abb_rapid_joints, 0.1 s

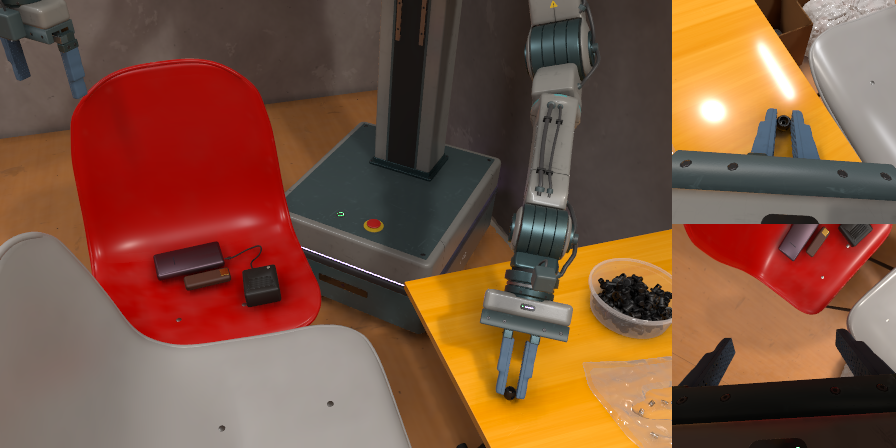R joints 48 0 67 0 -115 0, 724 -239 296, 0 0 -100, 0 100 0, 110. L joints 20 21 53 21 -31 -1, 699 498 20, 68 14 -72, 21 -98 0, 15. Torso joints 634. Camera 1276 560 716, -68 -39 -62, -49 87 0
T_ROB_R: MoveAbsJ [47.7,-0.1,67.4,-0.1,-115.0,0.0], vmax, fine, tool0;
T_ROB_R: g_MoveTo 110.0;
T_ROB_L: MoveAbsJ [20.3,20.7,53.0,21.1,-31.1,-1.3], vmax, fine, tool0;
T_ROB_L: g_MoveTo 14.9;
Set_torso [633.8];

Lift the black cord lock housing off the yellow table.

T_ROB_R: MoveAbsJ [47.8,-0.1,67.6,-0.1,-115.4,0.0], vmax, fine, tool0;
T_ROB_L: MoveAbsJ [20.0,20.9,53.8,20.9,-31.7,-0.9], vmax, fine, tool0;
T_ROB_L: g_MoveTo 0.0;
Set_torso [635.5];
